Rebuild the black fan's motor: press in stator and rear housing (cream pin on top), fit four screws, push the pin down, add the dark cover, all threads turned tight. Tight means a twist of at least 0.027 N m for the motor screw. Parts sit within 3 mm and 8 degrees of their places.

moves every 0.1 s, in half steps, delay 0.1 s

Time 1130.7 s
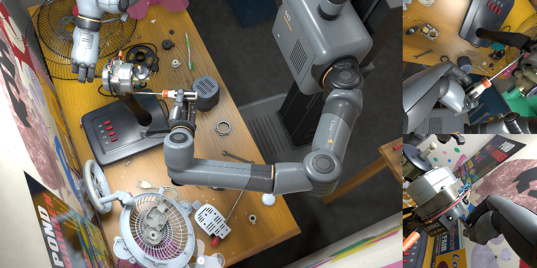C568 R432746390475595479497478402001t517536623i524554624m506553624r486543556e503735481 L498752377506497600494400498021t517473623i525435624m506435625r486435621e583730316

L499500502r498504499
L497500501r498504499
Lr498504499
Lr498504499
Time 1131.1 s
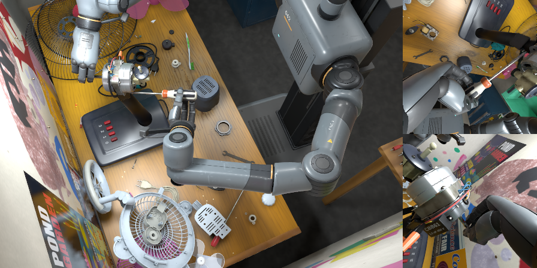C568 R432746390475595479497478402001t517536623i524554624m506553624r486543556e503735481 L498753377506497600494400498021t517473623i525435624m506435625r486435621e583730316

Lr498504499
Lr498504499
Lt506459480r498504499
L514500499r498504499
L533504496r498504499
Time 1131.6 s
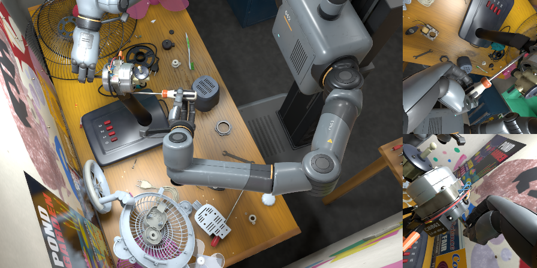C568 R432746390475595479497478402001t517536623i524554624m506553624r486543556e503735481 L499753377506497600494400498021t517473623i525435624m506435625r486435621e584730316

L550516491498498499500r498504499
L562530486496498500500r498504499
L562540486482490491500r498504499
L555544487462478482500r498504499
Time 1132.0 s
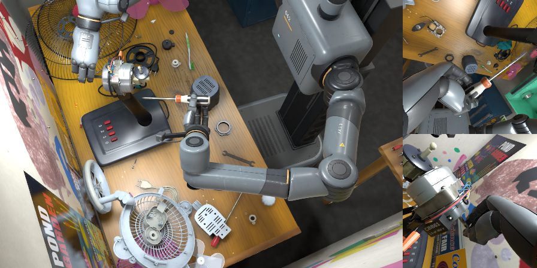C568 R432746390475595479497478402001t517536623i524554624m506553624r486543556e503735481 L510759375502503600491400504021t517473623i525435624m506435625r486435621e596729312

L542552493451470477500r498504499
L529562499447468475500r498504499
L516574505446468474500r498504499
L506582509446468474500r498504499e466480510
